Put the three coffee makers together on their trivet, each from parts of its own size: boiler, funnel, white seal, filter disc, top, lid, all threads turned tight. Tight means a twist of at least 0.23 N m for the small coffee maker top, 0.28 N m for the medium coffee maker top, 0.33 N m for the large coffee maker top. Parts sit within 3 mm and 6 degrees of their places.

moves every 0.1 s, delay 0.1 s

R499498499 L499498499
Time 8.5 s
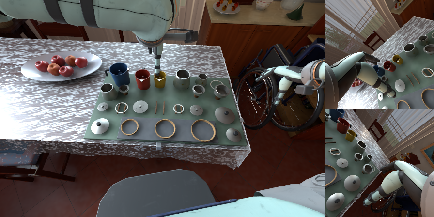C558 R589588323500600500485500599080t513490603i518589604m503590605e613497247 L497571338500600500516500401081t513510603i518411604m503411605e428517296 E491552

L499498499 B501499494
B503497479
L500499499 B504495463
B506493451
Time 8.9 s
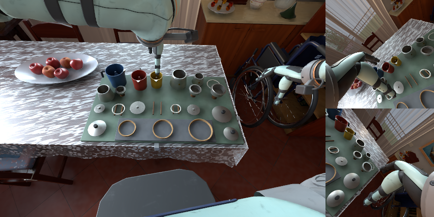C558 R589588324500600500485500599080t513490603i518589604m503590605e613497249 L497571338500600500516500401081t513510603i518411604m503411605e428517295 E491552

B507492446
B506492451
B504494465
B502498484
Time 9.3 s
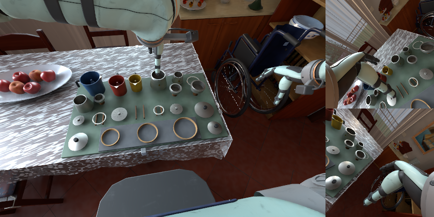C558 R589588323500600499485501599080t513490603i518589604m503590605e612497248 L497572338500600500516500401081t513510603i518411604m503411605e427516294 E491552

hold
R496497497
hold
hold
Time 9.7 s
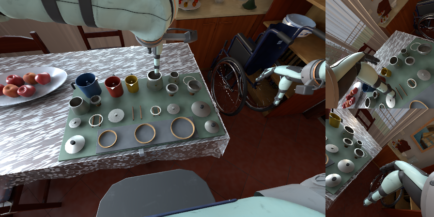C558 R589588323500600500485500599080t513490603i518589604m503590605e614497247 L497571338500600500516500401081t513510603i518411604m503411605e429516296 E491552

hold
hold
hold
hold
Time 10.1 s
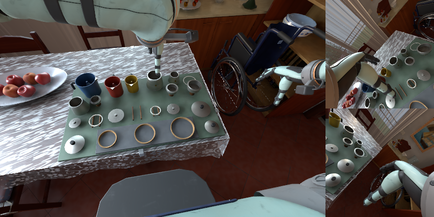C558 R589588323500600499485500599080t513490603i518589604m503590605e613497247 L497571338500600500516500401081t513510603i518411604m503411605e428517295 E491552

hold
E501500
E512496
E529491
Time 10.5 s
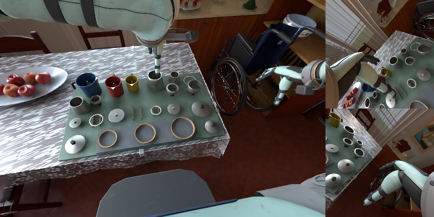C558 R589588323500600500485500599080t513490603i518589604m503590605e613497247 L498571338500600500515500401081t513510603i518411604m503411605e429517296 E491552

E539488
E533490
hold
hold
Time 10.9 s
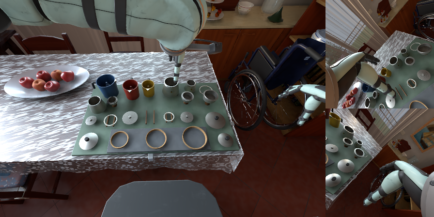C556 R601589309500600500499500600080t513490603i518589604m503590605e614498231 L512572337500600500501500400081t513510603i518411604m503411605e438517305 E499549

hold
hold
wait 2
R496498504500495500500e506506503
R494498511500488500500e513514506
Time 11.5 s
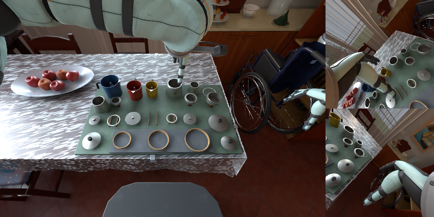C555 R602589308500600500501500600080t513490603i518589604m503590605e614498229 L514572337500600500500500400081t513510603i518411604m503411605e440517306 E500549

R492499517500482500500e522525508
R490499521501477500500
R489499523501474500500
R488499523500474500500
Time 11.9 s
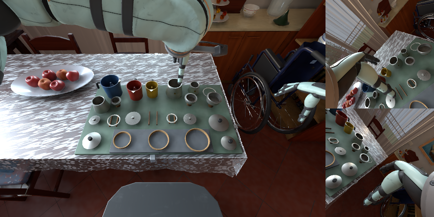C555 R599589315500600499475501597080t513490603i518589604m503590605e623508232 L514572337500600500500500400081t513510603i518411604m503411605e440517306 E500549

R486498523501474500500
R486498524501474500500
R488498524501475499500
R488498523501475499500
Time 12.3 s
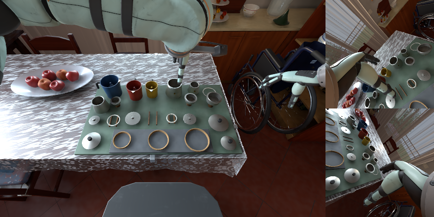C555 R594589326500600499439500579080t513490603i518589604m503590605e633529242 L514572337500600500500500400081t513510603i518411604m503411605e439517306 E500549

R489499520501477500500
R491499516500482500500
R494498509500489499500
R497498503501495499500
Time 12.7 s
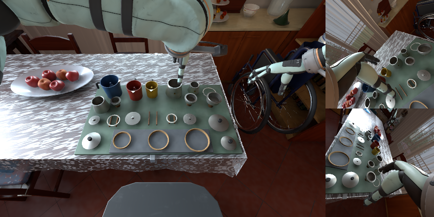C555 R589589335499600500416500554080t513490603i518589604m503590605e633546255 L514572336500600500500500400081t513510603i518411604m503411605e439517305 E500549

R498498500
hold
hold
hold
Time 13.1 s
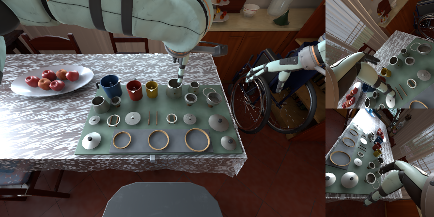C555 R589589336500600500414500550080t513490603i518589604m503590605e632548258 L514572336500600500500500400081t513510603i518411604m503411605e439517305 E500549

hold
hold
R499497498
R498496497
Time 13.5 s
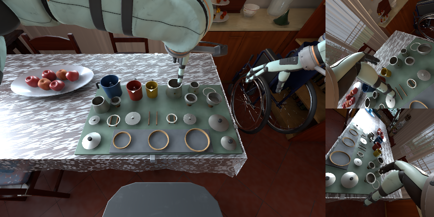C555 R589589336500600500414500550080t513490603i518589604m503590605e632548258 L514572336500600500500500400081t513510603i518411604m503411605e439517305 E500549

hold
hold
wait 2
L496500499498501500500
L491502500495504500500
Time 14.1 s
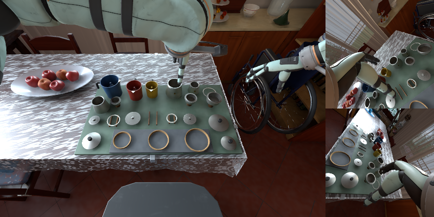C555 R589589336500600500414500550080t513490603i518589604m503590605e632547257 L514572336500600500500500400081t513510603i518411604m503411605e439517305 E500549

L484504502491507500500
L477507503488510499500e472524505
L469509504486513497500e463532503
Re500505502 L461511506485516495500e456535498
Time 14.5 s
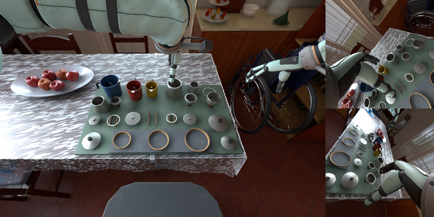C555 R588589336500600500414500550080t513490603i518589604m503590605e632547258 L508575337499599487490487401081t513510603i518411604m503411605e431523307 E500549

L453512507486519493500e452538493
L444513507489520492500e449540486
L436513507493521490500e448538478
L430514506497521489500e447535469
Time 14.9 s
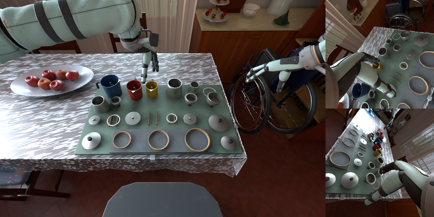C555 R589589336500600500414500551080t513490603i518589604m503590605e633548257 L491579339502595469465471411081t513510603i518411604m503410605e410539303 E500549

L425515503502520489500e450530463
L423514500507518491500e454524457
L424512496511517494500
L428509493513516497500
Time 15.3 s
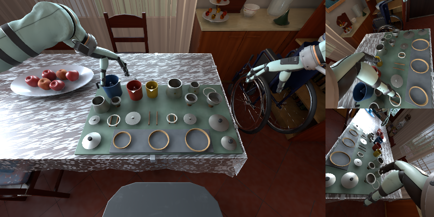C555 R589589336500600500414500550080t513490603i518589604m503590605e633548257 L456587342508595468433481428081t513510603i518411604m503410605e387552286 E500549

L434506492514514499500
L443502491513512501500
L453500491512511503500
L463498492510509504500
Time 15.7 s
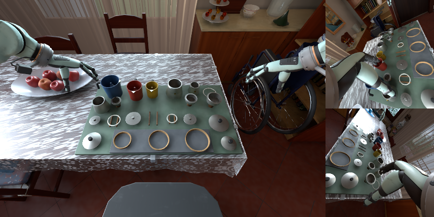C555 R589589336500600500414500550080t513490603i518589604m503590605e633548258 L427590340506599487419497441081t513510603i518411604m503410605e374554268 E500549

L474497493508506504500
L485498495505504503500
L494498498
hold
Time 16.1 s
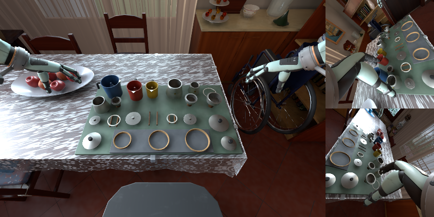C555 R589589336500600500414500550080t513490603i518589604m503590605e633548258 L415590338501600500413500450081t513510603i518411604m503410605e371552259 E500549

hold
hold
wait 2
L500498498
L500497497e500496500
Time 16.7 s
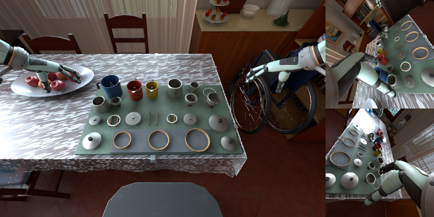C555 R589589336500600500414500550080t513490603i518589604m503590605e633548258 L415590338500600500413500450081t513510603i518411604m503410605e371552259 E500549

hold
hold
hold
hold
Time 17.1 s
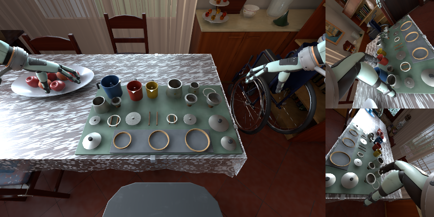C555 R589589336500600500414500550080t513490603i518589604m503590605e633549258 L415590337500600500413500450081t513510603i518411604m503410605e371551259 E500549

R500503499e500508502 L500503499e500506502
R500511499499500500500e500518503 L500511500e500516503
R500519500e500525504 L500520500e500524504
R501522501e501524503 L500522500e499523503
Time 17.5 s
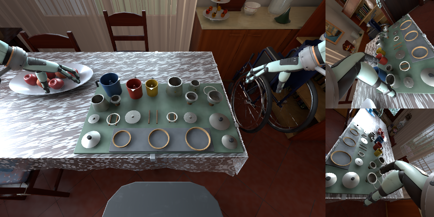C556 R589590335500600499414500551080t513490603i518589604m503590605e633549257 L415590336500600500413500450081t513510603i518411604m503410605e371551258 E500549

R500521499e502524502 L500521499e499522503
R500518498e502523501 L500518498e498521502
R500512498e502519501 L500512498e498519502
R500504498501500500500e501513501 Le499513503
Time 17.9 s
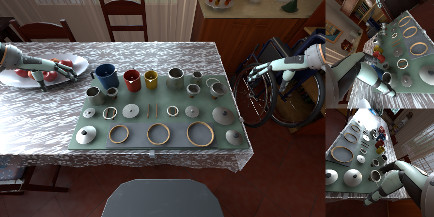C558 R589589330500600499414501551080t513490603i518589604m503590605e634549252 L415590331500600500413500450081t513510603i518411604m503410605e370550253 E500549

R500498498 L500497498
hold
hold
hold
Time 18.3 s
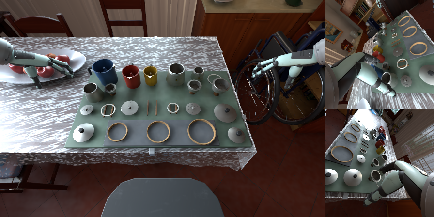C559 R589586328500600500414500551080t513490603i518589604m503590605e634548250 L415586329500600500413500450081t513510603i518411604m503410605e369549251 E500549

hold
Lt500502499i500498499
Lt500507497i500491496m500495498
Lt498514492i500485491m500487492
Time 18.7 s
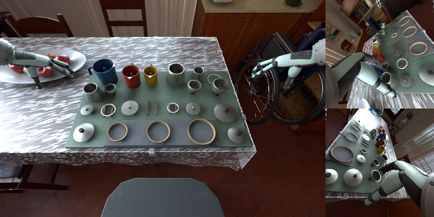C559 R589586328500600500414500551080t513490603i518589604m503590605e634548250 L415587329500600500413500450081t513511603i518411604m503410605e369549251 E500549

Lt500517489i500483489m500485490
Lt498514490i500486489m500485489
Lt499508492i500491491m500490492
Lm500494495
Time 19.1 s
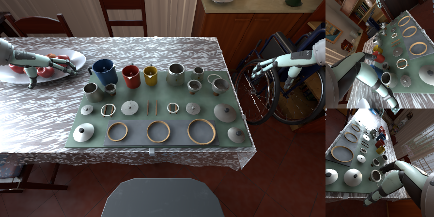C559 R589586328500600500414500551080t513490603i518589604m503590605e634548250 L415587329500600500413500450081t512528593i518396596m503395596e369549252 E500549

Li500497496
Lt502501499
Rt500498499i500502499 Li500499499
Rt500493497i500509496m500505498
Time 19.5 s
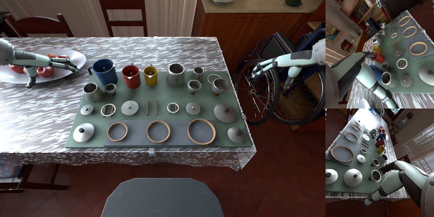C559 R589586328500600500414500551080t513489603i518589604m503590605e634548250 L415587329500600500413500450081t512531589i518389590m503389591e369549251 E500549

Rt498487492i500515491m500512493
Rt500483489i500518488m500517489
Rt499487490i500514489m500515489
Rt499492493i500509491m500510492
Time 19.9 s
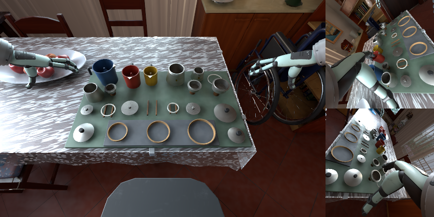C559 R589586328500600500414500551080t512475595i518603597m503603597e634548250 L415587329500600500413500450081t513531589i518390590m503389591e369549251 E500549

Rt499496496i500504495
Ri500503496m500502498
Rt502499499i500502498
hold
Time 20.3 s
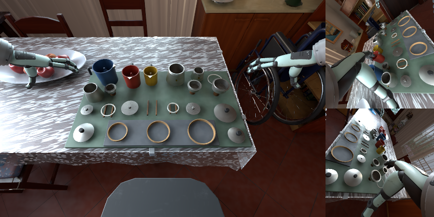C559 R589586328500600500414500551080t511469589i518610590m503610591e634548250 L415587329500600500413500450081t513531589i518390590m503389591e369549251 E500549

Ri500500499
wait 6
R501499499
hold
hold
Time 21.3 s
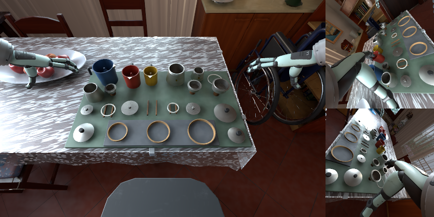C559 R589586328500600500414500551080t513469589i518610589m503610591e634548250 L415587329500600500413500450081t513531589i518390590m503389591e369549251 E500549

L502493506t500499501i500502501m500501501
L505489516500499500500t500494506i500507506m500507506
L508493530500498500500t500489509i500512509m500512509
L512502539501497500500t500489508i500512509m500512509
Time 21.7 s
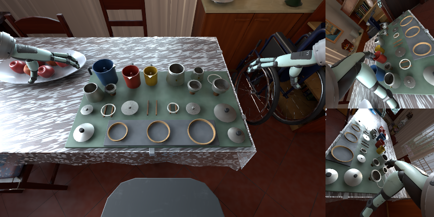C559 R589586328500600500414500551080t513469589i518610589m503610591e634548250 L416584335500600499414500449081t513528592i518394593m503393594e371551256 E500549

R500499499 L512518537501497501500t500492505i500513508m500512508
L509534528501497501500i500512507m500512506
L505543517501497500500t500496502i500506503m500506503
L502547508501497500500t500495503i500506503m500505502
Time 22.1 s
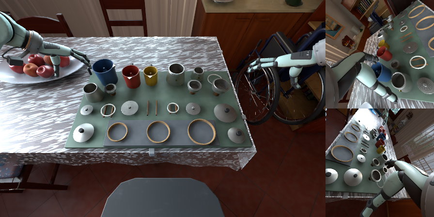C559 R589587328500600500414500551080t513469589i518610589m503610591e634548249 L420595349500600499416499446081t513518599i518408603m503408604e378560269 E500549

L500543503502497500500t500493504m500504501
L500536500501497501500t500493504
L500522499i500502501m500500501
L500510499t500488503i500507502m500503501
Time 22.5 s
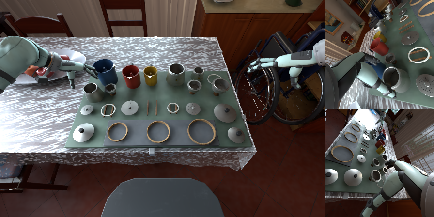C559 R589586328500600500414500551080t513469589i518610589m503610591e634548250 L421613351500600499418499443081t513510603i518413605m503413605e381570270 E500549

L500502499501500500500t500497501i500501500m500501500
Lt500501500i500497499
hold
Li500496499
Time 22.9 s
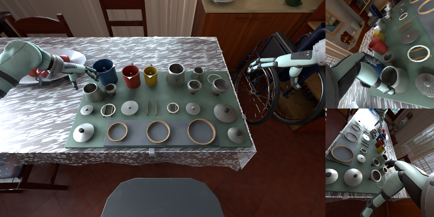C559 R589586328500600500414500551080t513469589i518610589m503610591e634548250 L421614351500600500418500443079t513507604i518416606m503414606e381571269 E500549

hold
hold
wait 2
L500505499t500497501
L500512499t500490502i500504501m500502500
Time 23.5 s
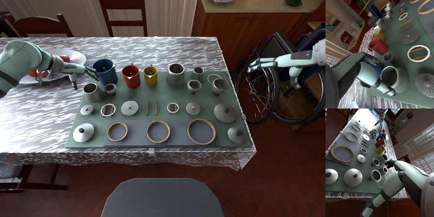C559 R589586328500600500414500551080t513469589i518610589m503610591e634548250 L421614351500600500418500443081t513508604i518413605m503413605e381571269 E500549

L500516499t500498500i500501500
L500517499t500495501i500503501
L500512499t500487501i500508501m500505500
L500506499t500503500i500500499m500501500
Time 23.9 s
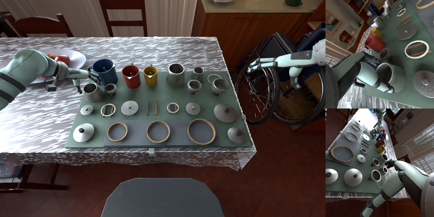C559 R589587328500600500414500551080t513469589i518610589m503610591e634548250 L421622351500600500418500443074t513502605i518416606m503415605e382575269 E500549

Li500498499
Lt500509498
Lt500502499i500502500m500503500
Lt500493500i500509500m500509500
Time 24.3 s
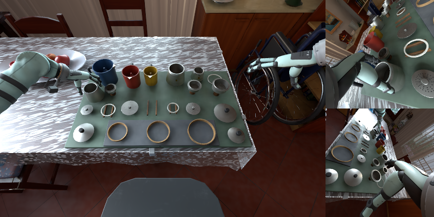C559 R589586328500600500414500551080t513469589i518610589m503610591e634548250 L421623351500600500418500443076t513505605i518417605m503416605e382576269 E500549

Lt500488500i500511500m500511500
Lt500495500i500499500m500500499
Lt500495501i500502501m500499500
Lt501483501i500511501m500504500
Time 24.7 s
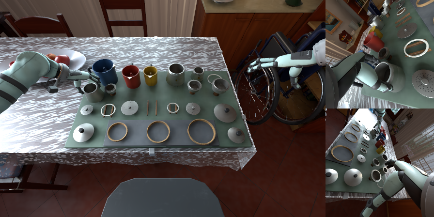C559 R589587328500600500414500551080t513469589i518610589m503610591e634548250 L421623351500600500418500443063t513499605i518422606m503423605e382576269 E500549

Lt501470498i500520500m500510500
L500499499t502470497i499519499m500509499
Lt502470496i499520498m500509499
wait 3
L500492499
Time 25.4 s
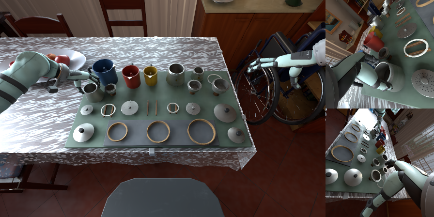C559 R589587328500600500414500551080t513469589i518610589m503610591e634548250 L421623351500600500418500443058t512496605i518425606m503425605e382576269 E500549

L501483499
L505469496500502500500
L511461492500505500500
L525470483500507500500
